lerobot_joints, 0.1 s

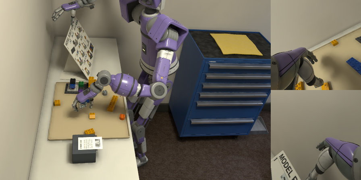R joints 1 113 18 132 47 -46 79, 476 -274 1206, 39 1 -92, 92 0 39, 96, tips 15 -12 123, 21 106 124, 4 106 125, -13 107 122. L joints 41 38 -27 101 32 -73 24, 527 227 936, 0 0 -100, -99 10 0, 61, tips 15 -9 124, 24 -85 125, 6 -85 126, -10 -40 66. Torso joints 508. Base. Camera 905 1318 1990, -42 -66 -62, -88 46 11
{"right_j1.pos": 0.7, "right_j2.pos": 112.9, "right_j3.pos": 17.5, "right_j4.pos": 132.4, "right_j5.pos": 47.4, "right_j6.pos": -45.9, "right_j7.pos": 79.2, "right_grip.pos": 100, "right_thumb_x.pos": 14.9, "right_thumb_y.pos": -12.1, "right_thumb_z.pos": 123.1, "right_index_x.pos": 21.1, "right_index_y.pos": 105.7, "right_index_z.pos": 124.2, "right_middle_x.pos": 3.9, "right_middle_y.pos": 106.3, "right_middle_z.pos": 125.3, "right_ring_x.pos": -12.6, "right_ring_y.pos": 106.7, "right_ring_z.pos": 121.6, "left_j1.pos": 41.5, "left_j2.pos": 37.8, "left_j3.pos": -26.8, "left_j4.pos": 101.4, "left_j5.pos": 31.8, "left_j6.pos": -72.8, "left_j7.pos": 23.7, "left_grip.pos": 64, "left_thumb_x.pos": 15.0, "left_thumb_y.pos": -8.8, "left_thumb_z.pos": 124.4, "left_index_x.pos": 23.8, "left_index_y.pos": -84.7, "left_index_z.pos": 125.2, "left_middle_x.pos": 6.2, "left_middle_y.pos": -85.1, "left_middle_z.pos": 125.6, "left_ring_x.pos": -9.8, "left_ring_y.pos": -40.3, "left_ring_z.pos": 65.7, "t1.pos": 508.2, "forward.pos": 0.0, "left.pos": 0.0, "turn_left.pos": 0.0}

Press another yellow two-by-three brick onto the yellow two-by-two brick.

{"right_j1.pos": 0.6, "right_j2.pos": 113.0, "right_j3.pos": 17.6, "right_j4.pos": 132.4, "right_j5.pos": 47.4, "right_j6.pos": -46.0, "right_j7.pos": 79.3, "right_grip.pos": 100, "right_thumb_x.pos": 14.9, "right_thumb_y.pos": -12.0, "right_thumb_z.pos": 123.1, "right_index_x.pos": 21.1, "right_index_y.pos": 105.6, "right_index_z.pos": 124.2, "right_middle_x.pos": 3.9, "right_middle_y.pos": 106.3, "right_middle_z.pos": 125.3, "right_ring_x.pos": -12.6, "right_ring_y.pos": 106.7, "right_ring_z.pos": 121.6, "left_j1.pos": 40.1, "left_j2.pos": 41.6, "left_j3.pos": -23.5, "left_j4.pos": 97.8, "left_j5.pos": 35.3, "left_j6.pos": -69.4, "left_j7.pos": 21.0, "left_grip.pos": 64, "left_thumb_x.pos": 15.1, "left_thumb_y.pos": -8.9, "left_thumb_z.pos": 124.4, "left_index_x.pos": 23.7, "left_index_y.pos": -84.5, "left_index_z.pos": 125.2, "left_middle_x.pos": 6.2, "left_middle_y.pos": -84.6, "left_middle_z.pos": 125.7, "left_ring_x.pos": -9.8, "left_ring_y.pos": -40.3, "left_ring_z.pos": 65.8, "t1.pos": 508.2, "forward.pos": 0.1, "left.pos": 0.0, "turn_left.pos": 0.0}
